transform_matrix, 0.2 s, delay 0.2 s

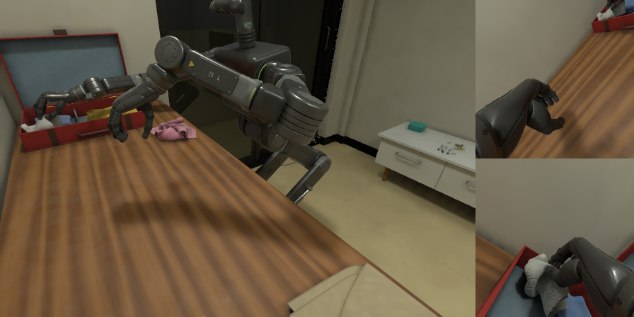R 777 -360 98, 65 -1 -76, 76 -1 65, 6, tips 16 35 124, 22 56 126, 4 56 126, -12 48 121, -28 49 109. L 549 214 194, 9 -3 -100, -93 35 -10, 34, tips 15 -22 124, 21 -71 126, 4 -71 125, -13 -72 122, -28 -74 109. Base. Camera 650 858 471, -46 -73 -51, -84 54 0
right matrix: 0.007 0.759 0.652 0.777 1.000 -0.005 -0.005 -0.360 0.000 0.652 -0.759 0.098; gripper: 0.006; thumb: 0.016 0.035 0.124; index: 0.022 0.056 0.126; middle: 0.004 0.056 0.126; ring: -0.012 0.048 0.121; little: -0.028 0.049 0.109
left matrix: -0.348 -0.933 0.094 0.549 -0.937 0.347 -0.032 0.214 -0.003 -0.099 -0.995 0.194; gripper: 0.034; thumb: 0.015 -0.022 0.124; index: 0.021 -0.071 0.126; middle: 0.004 -0.071 0.125; ring: -0.013 -0.072 0.122; little: -0.028 -0.074 0.109
base: 0.000 0.000 0.000

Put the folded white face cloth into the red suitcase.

right matrix: 0.003 0.816 0.578 0.742 1.000 -0.003 0.000 -0.361 0.002 0.578 -0.816 0.074; gripper: 0.000; thumb: 0.017 0.053 0.118; index: 0.020 0.044 0.122; middle: 0.004 0.049 0.123; ring: -0.012 0.047 0.121; little: -0.027 0.050 0.109
left matrix: -0.348 -0.933 0.094 0.549 -0.937 0.347 -0.031 0.213 -0.003 -0.099 -0.995 0.194; index: 0.021 -0.072 0.126; middle: 0.004 -0.071 0.126; ring: -0.012 -0.071 0.122; little: -0.027 -0.074 0.109
